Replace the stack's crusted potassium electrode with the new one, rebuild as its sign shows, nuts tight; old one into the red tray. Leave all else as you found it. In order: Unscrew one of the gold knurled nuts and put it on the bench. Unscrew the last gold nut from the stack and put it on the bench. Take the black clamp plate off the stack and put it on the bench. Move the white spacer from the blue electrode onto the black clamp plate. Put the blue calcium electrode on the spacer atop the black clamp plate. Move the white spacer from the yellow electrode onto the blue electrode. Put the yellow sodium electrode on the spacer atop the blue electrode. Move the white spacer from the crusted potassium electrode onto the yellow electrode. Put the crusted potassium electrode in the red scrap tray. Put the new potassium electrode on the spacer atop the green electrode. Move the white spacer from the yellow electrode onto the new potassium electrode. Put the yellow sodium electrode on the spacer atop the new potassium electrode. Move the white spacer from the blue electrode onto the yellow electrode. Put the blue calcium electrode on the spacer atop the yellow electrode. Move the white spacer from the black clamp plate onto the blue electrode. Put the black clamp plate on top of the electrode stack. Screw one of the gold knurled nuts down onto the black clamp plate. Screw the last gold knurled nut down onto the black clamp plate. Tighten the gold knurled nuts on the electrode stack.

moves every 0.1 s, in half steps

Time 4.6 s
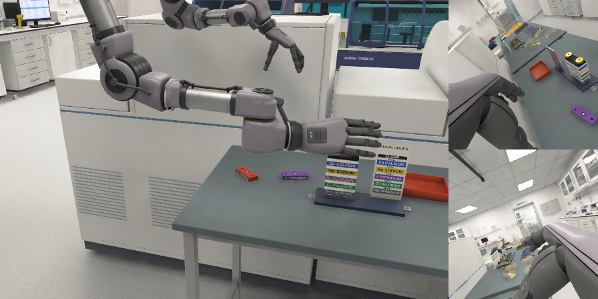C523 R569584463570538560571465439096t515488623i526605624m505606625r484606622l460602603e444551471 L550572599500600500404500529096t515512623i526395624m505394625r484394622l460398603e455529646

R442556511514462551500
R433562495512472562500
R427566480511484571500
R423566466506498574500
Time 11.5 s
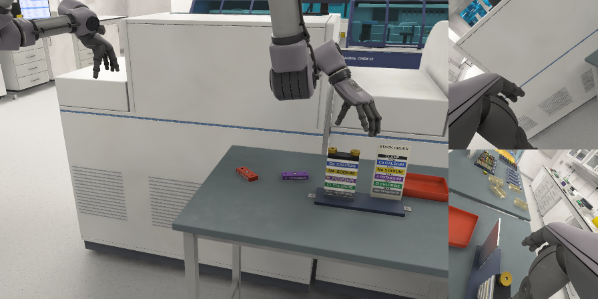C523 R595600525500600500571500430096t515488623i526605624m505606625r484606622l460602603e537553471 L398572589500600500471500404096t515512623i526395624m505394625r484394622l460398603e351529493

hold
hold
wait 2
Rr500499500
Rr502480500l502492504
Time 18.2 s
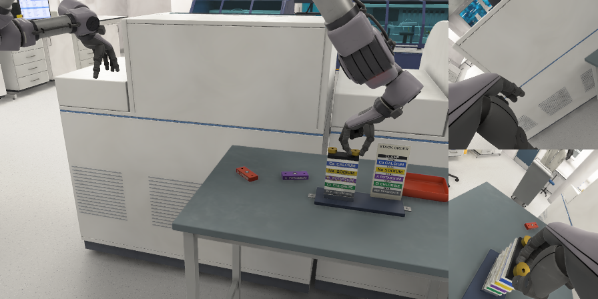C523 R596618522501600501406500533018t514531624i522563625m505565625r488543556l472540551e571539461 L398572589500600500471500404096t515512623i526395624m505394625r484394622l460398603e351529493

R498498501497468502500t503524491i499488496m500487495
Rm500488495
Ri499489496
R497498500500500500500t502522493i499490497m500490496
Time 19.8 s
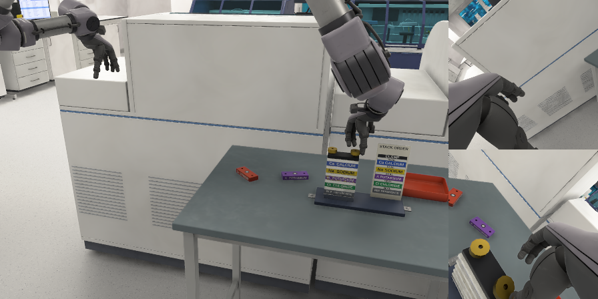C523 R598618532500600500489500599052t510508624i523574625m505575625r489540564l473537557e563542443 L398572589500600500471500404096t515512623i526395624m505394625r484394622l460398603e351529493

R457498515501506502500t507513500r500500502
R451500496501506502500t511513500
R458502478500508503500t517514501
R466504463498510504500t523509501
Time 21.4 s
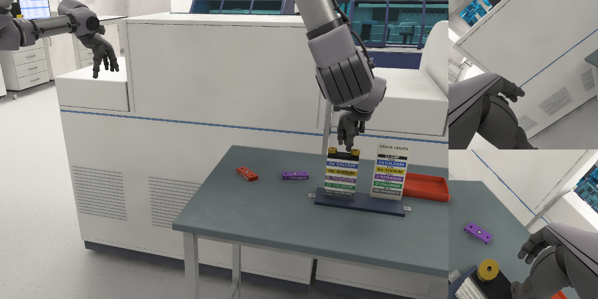C523 R591618532500600500503500600037t514523624i523575625m505575625r489540566l473538559e556545439 L398572589500600500471500404096t515512623i526395624m505394625r484394622l460398603e351529493

R508500465t501496501
R528500470500504500500
R538500488500506500500
R544500503t497498500
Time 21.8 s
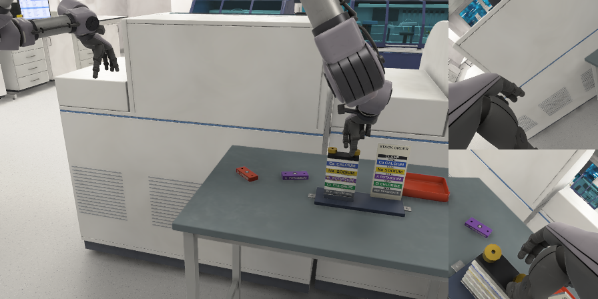C523 R594618526500600500507500600042t519518625i523575625m505575625r489540566l473538559e559542434 L397572589500600500471500404096t515512623i526395624m505394625r484394622l460398603e351529493

R539498524500504500500t495501500
R524496542502504499500
R499496544502504499500t497509499
R476498539500504500500t501511499
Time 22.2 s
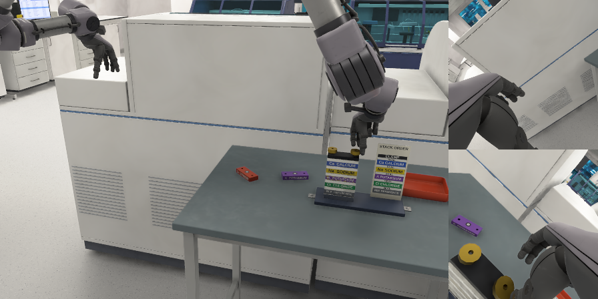C523 R600618531500600500510500600048t509512624i523575625m505575625r489540566l473538559e560544441 L398572589500600500471500404096t515512623i526395624m505394625r484394622l460398603e351529493

R460500523501506502500t505511499
R452502502501506502500t508507500
R465502478500506500500t505501500
R484500467500506500500t502498501
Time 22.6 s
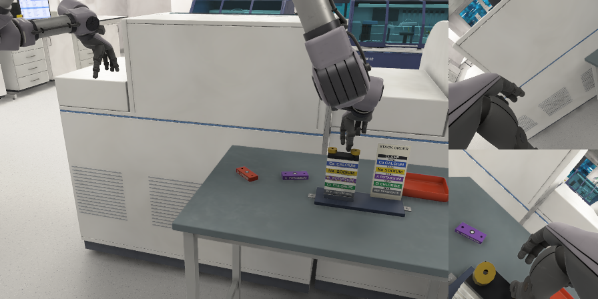C523 R592617532500600500514500599037t515523624i523575625m505575625r489540566l473538559e554546439 L398572589500600500471500404096t515512623i526395624m505394625r484394622l460398603e351529493

R505500465500504500500t500496501
R521500468500504500500
R536498482500506500500t499498500
R545498498t497498500
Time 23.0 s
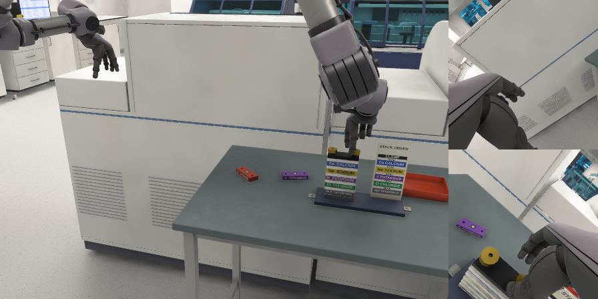C523 R594618526500600500517500598042t519518625i523575625m505575625r489540566l473538559e557543434 L397572589500600500471500404096t515512623i526395624m505394625r484394622l460398603e351529493

R543498519500504500500t495500499
R528498539500504500500t495504499
R502498545502504499500t497508499
R480498541502504499500t501510499
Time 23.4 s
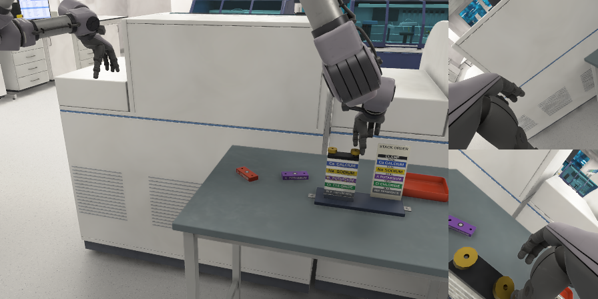C523 R601618531500600500520500598048t509512624i523575625m505575625r489540566l473538559e558544440 L398572589500600500471500404096t515512623i526395624m505394625r484394622l460398603e351529493

R464498525500506500500t505511500
R454500508501506502500t508507500
R460504484500506500500t507502501
R478500469500506500500t502498501
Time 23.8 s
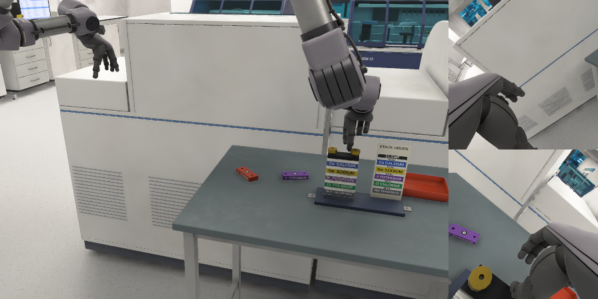C523 R593617533500600500524500597037t515523624i523575625m505575625r489540566l473538559e552547440 L398572589500600500471500404096t515512623i526395624m505394625r484394622l460398603e351529493

R499500464500506500500t500496501
R519500465500504500500
R534500479500504500500
R545498495500504500500t498498500
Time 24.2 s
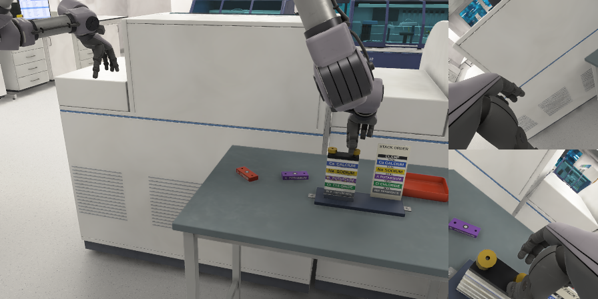C523 R595617526500600500527500596042t518518625i523575625m505575625r489540566l473538559e554544434 L397572589500600500471500404096t515512623i526395624m505394625r484394622l460398603e351529493

R543498516500504500500t496500499
R531496534500504500500t496505499
R507496544500504500500t497508499
R485498545502506499500t501511499
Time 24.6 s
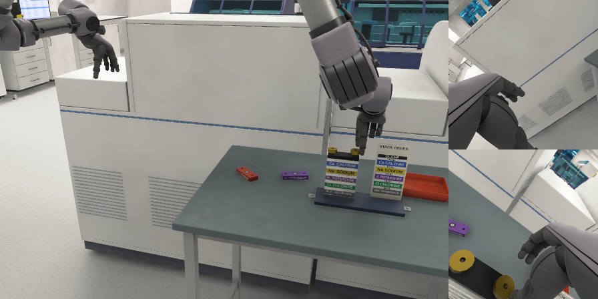C523 R601617530500600500530501595048t509512624i523575625m505575625r489540566l473538559e557545439 L398572588500600500471500404096t515512623i526395624m505394625r484394622l460398603e351529493

R467498533t505511499
R453500513501506502500t508508500
R458502485500506500500t506502500
R477502470500506500500t502498501
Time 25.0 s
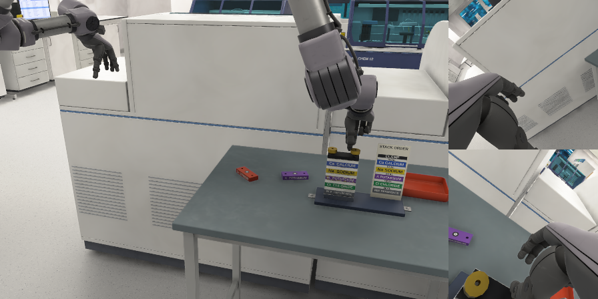C523 R594617533500600500534500594037t515523623i523575625m505575625r489540566l473538559e550548440 L398572589500600500471500404096t515512623i526395624m505394625r484394622l460398603e351529493

R496500463500506500500t500496501
R515500465
R518500470500512500500
R512500479500526500500t498498500
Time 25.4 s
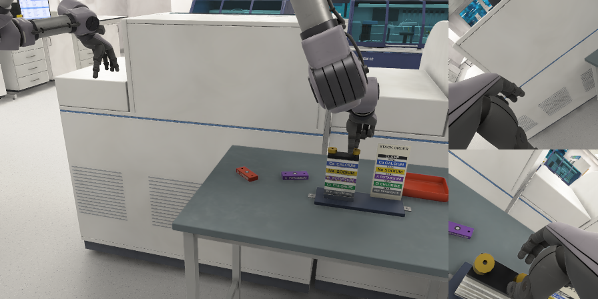C523 R595617526500600500539500592041t518519625i523575625m505575625r489540566l473538559e551546434 L398572589500600500471500404096t515512623i526395624m505394625r484394622l460398603e351529493

R503500483500552500500t497499500
R498502487498582501500t498500500
R496502491498604501500
R499500498499618498500
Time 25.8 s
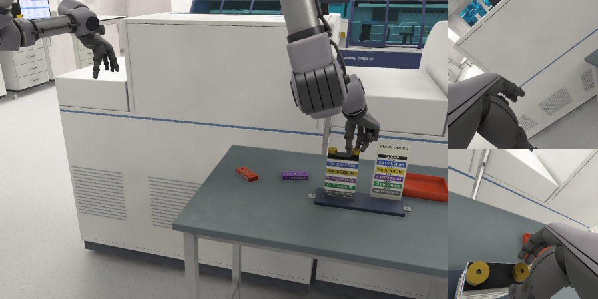C523 R595617523499600500581501559041t514518625i523575625m505575625r489540566l473538559e541550436 L398572589500600500471500404096t515512623i526395624m505394625r484394622l460398603e351529493

R501500502499618498500t501500500
R502500503499622498500
R502500503499622498500
R501500504497622500500
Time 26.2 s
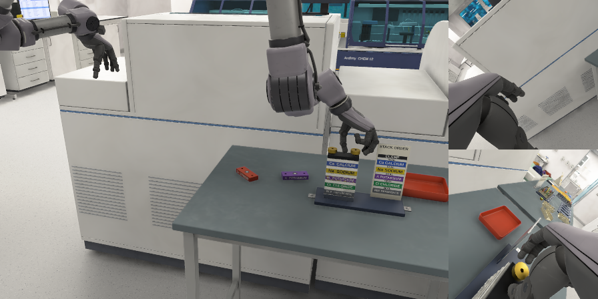C523 R595617523500600501598501478041t515518625i523575625m505575625r489540566l473538559e533554456 L398572589500600500471500404096t515512623i526395624m505394625r484394622l460398603e351529493

R501500502498624501500
R501500502498620501500
R502500499497620502500
R502498499497616502500
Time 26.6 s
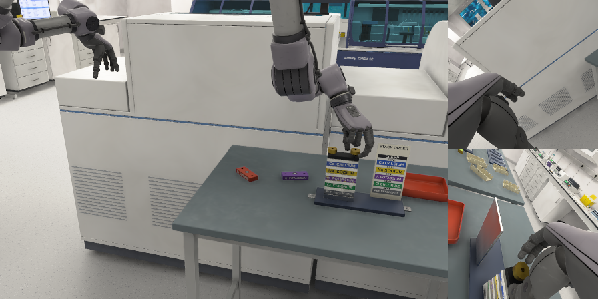C523 R596618523501600502545501411041t515518625i523575625m505575625r489540566l473538559e540551478 L398572589500600500471500404096t515512623i526395624m505394625r484394622l460398603e351529493

R502496499497588502500
R500498500497542502500
R497500500
hold
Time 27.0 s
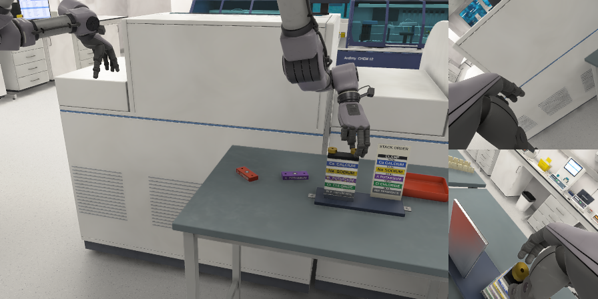C523 R596617523500600500507500400041t515518625i523575625m505575625r489540566l473538559e546547487 L398572589500600500471500404096t515512623i526395624m505394625r484394622l460398603e351529493

Rt500501500
Rt500504500i500496500m500496500
Rt500508500i499493500m500493500
Rt500510500i499490500m500490500
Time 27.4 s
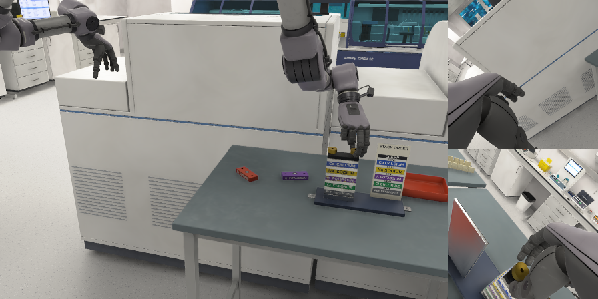C523 R596617523500600500507500400031t515524625i522569625m505570625r489540566l473538559e546547487 L398572589500600500471500404096t515512623i526395624m505394625r484394622l460398603e351529493

R500500500501498502500t500505500i500495500m500495500
R500500500501496502500t500504500i500495500m500495500
R500502500500494500500t500511497i500494498m500495498
R500502500500472500500t503531488i499485495m500486494r500501498l500500498
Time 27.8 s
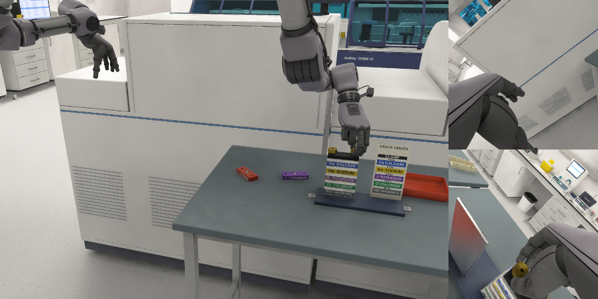C523 R596617523499600500512500401020t515529624i522565625m505564625r489540566l473538559e546547486 L398572589500600500471500404096t515512623i526395624m505394625r484394622l460398603e351529493

R500500500500440500500t506545476i498477490m500479489r500500497
R500500500502412499500t506541478i498478491m500481490r500500497l500500497
R500500500502396499500t505537482i498478492m500482492r500500497
R500500500502388499500t505534484i498480493m500484493r500500497l500500498
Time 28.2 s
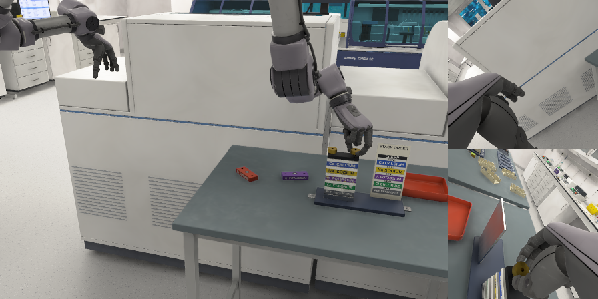C523 R595618523499600500569501428018t515531624i522564625m505563624r489540562l473538556e538552475 L398572589500600500471500404096t515512623i526395624m505394625r484394622l460398603e351529493

R500500500502386499500t504531486i499482494m500486494r500500497l500500498
R500500500502382499500t504526490i499485495m500489495r500501497l500500498
R500500500502384499500t503520493i499488497m500491497r500501497l500501498
R498500501502382499500t503517495i499490497m500493498l500501498
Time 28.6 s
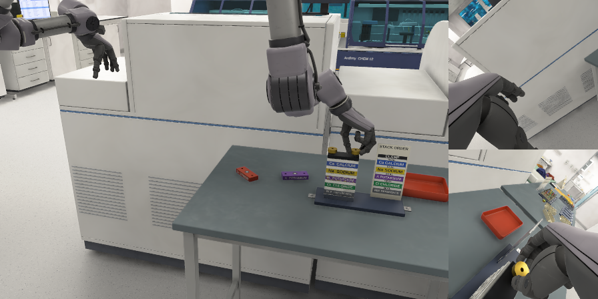C523 R595618522500600499600501503019t515530624i522565625m505563625r488541558l473538553e533554453 L398572589500600500471500404096t515512623i526395624m505394625r484394622l460398603e351529493

R498500501503382500500t502514496i499491498m500494498r500501498l500501498
R498500501503382500500t502513496i499492497m500495498l500501498
R498500501503382500500r500501499
R497500500503388500500t502517495i499490497m500493497l500501499
